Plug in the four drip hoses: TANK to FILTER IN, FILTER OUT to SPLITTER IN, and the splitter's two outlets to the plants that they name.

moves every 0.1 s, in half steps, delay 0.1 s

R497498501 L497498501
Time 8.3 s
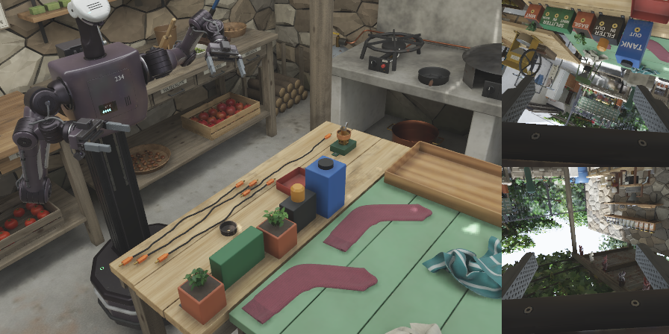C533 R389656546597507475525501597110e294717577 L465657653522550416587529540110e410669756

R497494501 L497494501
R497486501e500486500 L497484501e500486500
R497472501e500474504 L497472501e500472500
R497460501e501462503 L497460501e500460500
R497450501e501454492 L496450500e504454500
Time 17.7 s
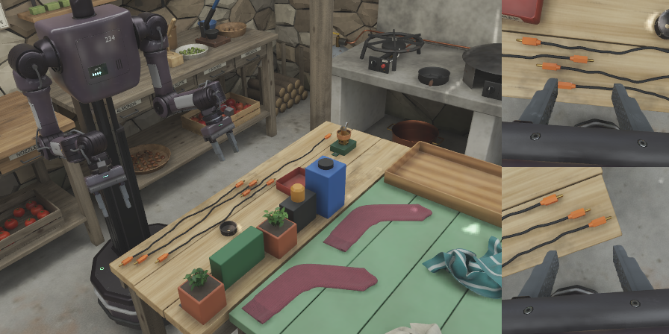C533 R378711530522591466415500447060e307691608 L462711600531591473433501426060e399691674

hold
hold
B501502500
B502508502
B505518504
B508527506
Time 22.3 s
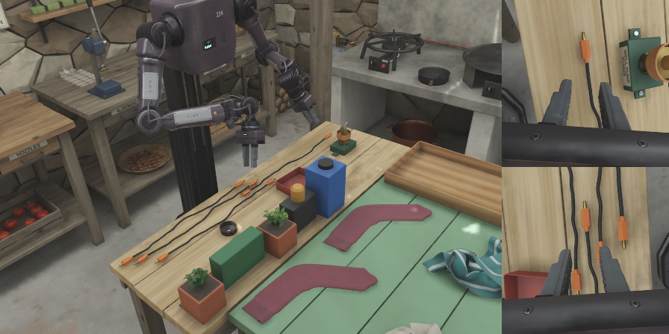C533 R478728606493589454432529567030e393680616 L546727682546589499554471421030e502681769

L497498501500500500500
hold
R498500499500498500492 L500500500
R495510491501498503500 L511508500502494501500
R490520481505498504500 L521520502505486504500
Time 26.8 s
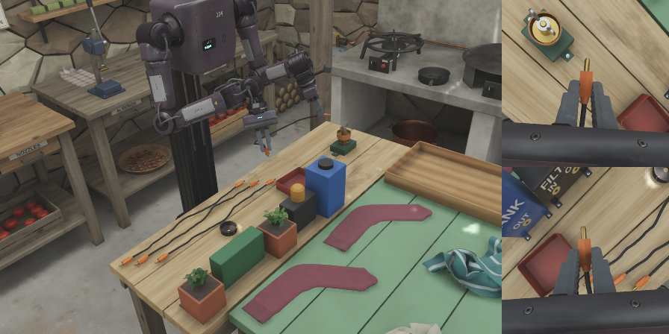C533 R495701588516592464402510482012e407688631 L548701644537592486486490401013e493689722

R542502493495446507500 L471502420507554498500
R542504493496446509500 L471504420507554498500
R541502495496446509500 L473504421507554498500
R534502496498454506500 L478502435507544498500
R523500496499466504500 L483500455505532498500
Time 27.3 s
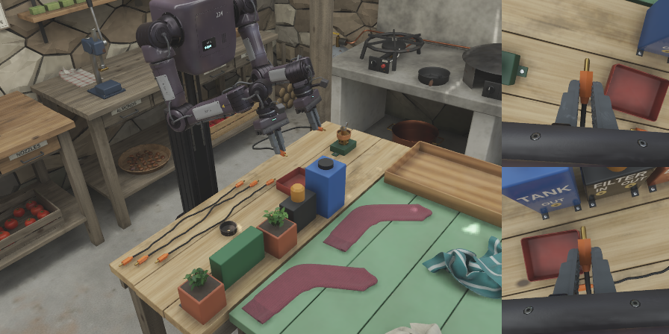C533 R507702586525593472424502435012e418688638 L541702622529593476440499420013e497684709

R510500502 L489498479501518498500
R501498503497496501500 L495498496
hold
hold
R499498502
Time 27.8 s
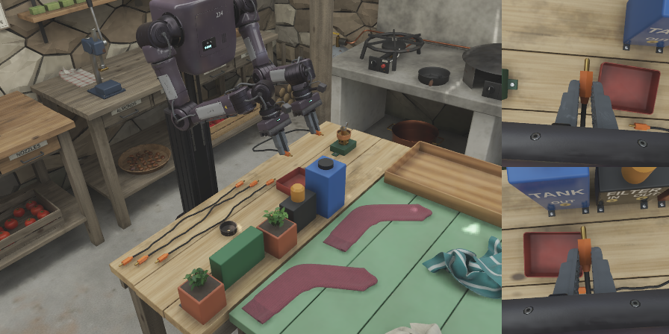C533 R509702585527593474432500427012e422687639 L539703617527593474431500428013e498682706

hold
hold
L501498503
hold
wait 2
B500496500
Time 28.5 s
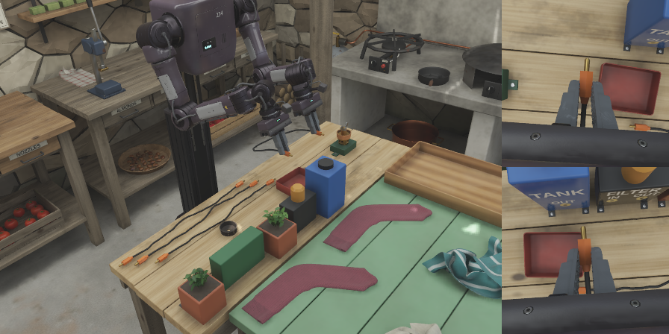C533 R509702585527593474431500427012e422687639 L540703617527593474431500427013e498681706

B500485500
B500472500
B500459500
L488498493503500499500 B500451500
L493498497 B500449500
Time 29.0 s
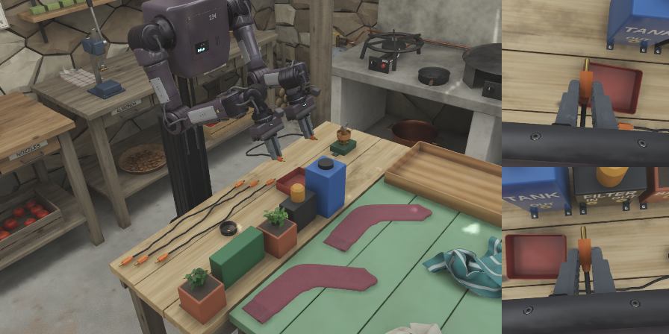C533 R500702576527593474431499427012e415687631 L531703607527593474431500427013e491681697

B500452500
R503496508500500500500 B500460500
R505496509 B500473501
B500487500
R505498509
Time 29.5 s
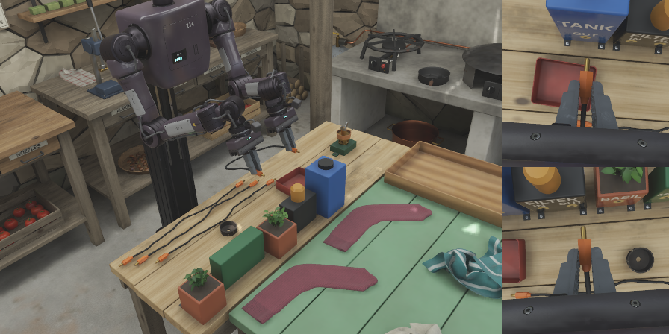C533 R485703559528593475431501427012e399687614 L515703590528593475431501427013e475681680

hold
hold
hold
hold
hold
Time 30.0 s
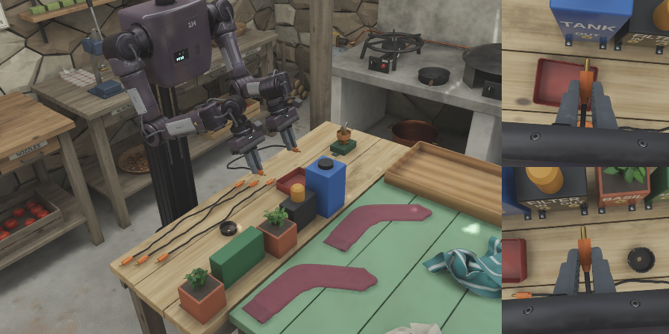C533 R486703560527593474431500427012e399687613 L516703591527593475431500427013e474681679

hold
hold
R504510500 L507516498
R507526494 L512538492
R511538489 L518558488
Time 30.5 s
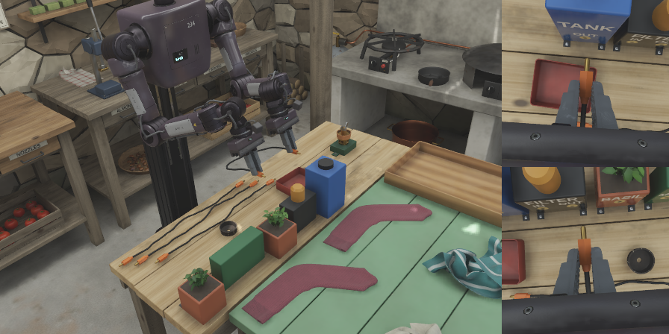C533 R486704559527593474431500427012e398687613 L517705590527593475431501427013e476681680

R513546490 L521570485
R510550491 L518574488497500501500
R507550494 L511574494
R503546497 L505570498
R503544499 L503566499
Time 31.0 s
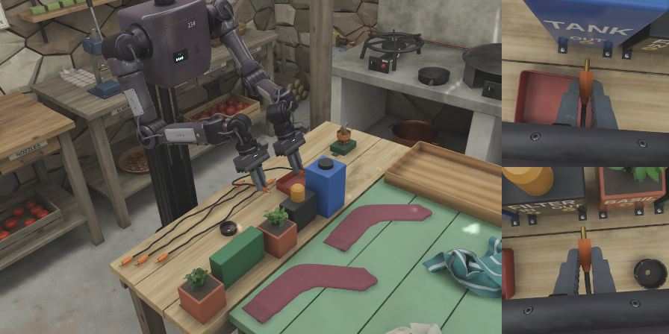C533 R489718556527593474431500427012e396687609 L521725587527593475431500427013e488678685

R503536499 L503554499
R501526498 L503540499
R500514500 L500522500
hold
hold
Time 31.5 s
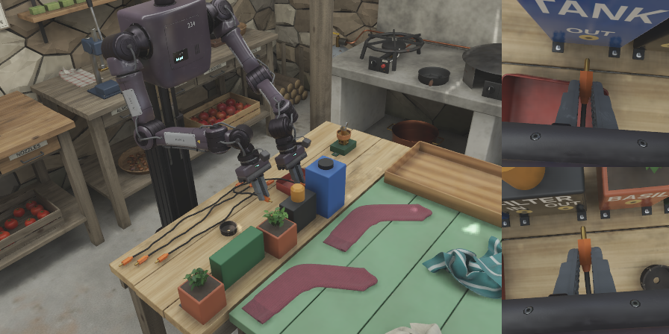C533 R490726555527593474431500427012e394687607 L522737586527593474431500427013e492677687

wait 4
L497498501
hold
hold
hold
L506502496
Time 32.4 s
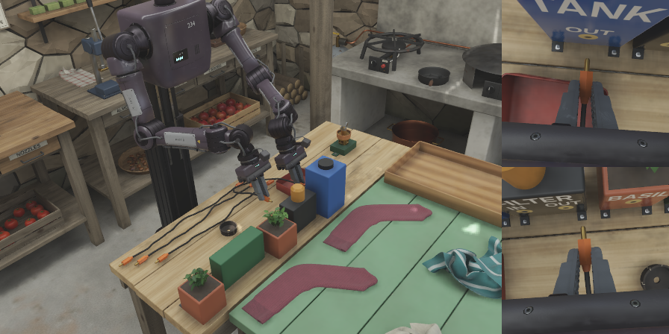C533 R490726555527593474431500427012e394687607 L522737586527593474431500427013e491677687

L515504489
L519502486
L517500485
L516498487
L513496488
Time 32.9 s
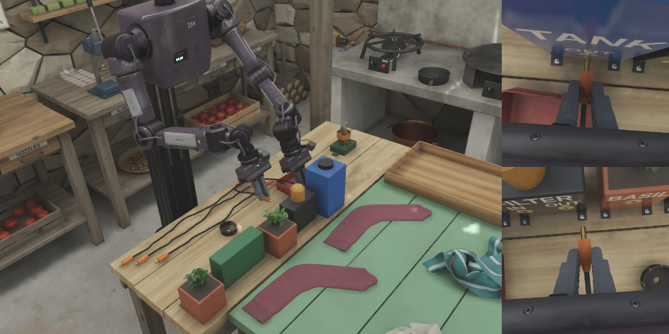C533 R490726555527593474431500427012e394687607 L526738582527593474431500427013e493674683

R497498501 L513498488
L517498485499500497500
L523496479
L527494476497500497500
L531492471
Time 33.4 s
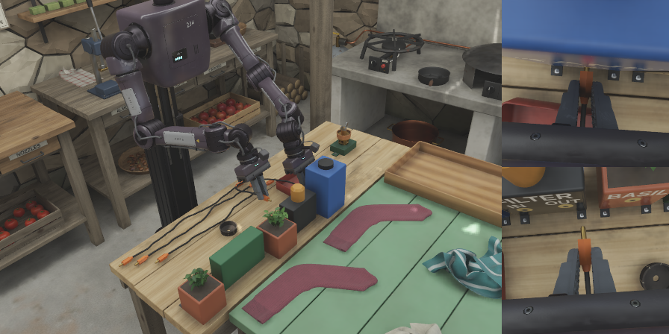C533 R489725556527593474431500427012e394687607 L528738580527593476431501428013e493671678

L531492471493500495500
L530492473
hold
L520494482491498496500
L511496489
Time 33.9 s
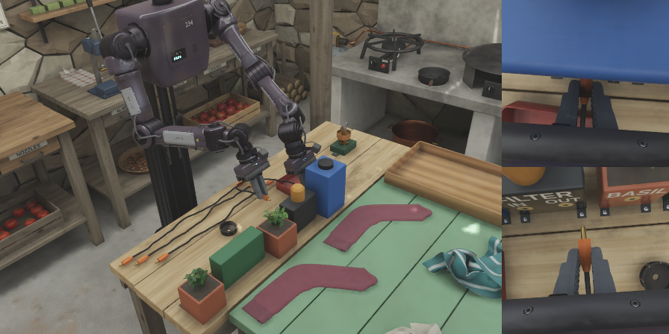C533 R489725556527593474431500427012e395687607 L529738580526594477431502428013e493669674

L503498497493500497500e509506516
L497498503
L496498505
hold
hold
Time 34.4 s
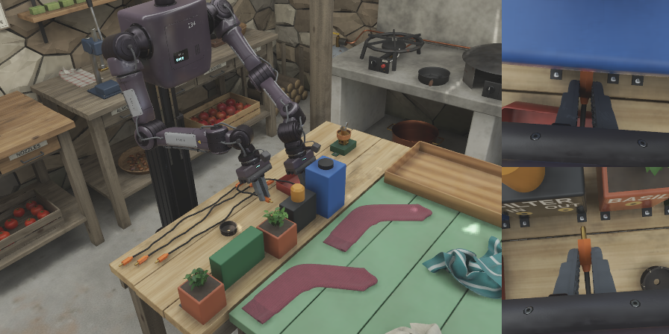C533 R490726555527593474431500427012e395687607 L529738580527593474431500428013e494672679

hold
L497498503501500498517
hold
L496498505500500500500
hold
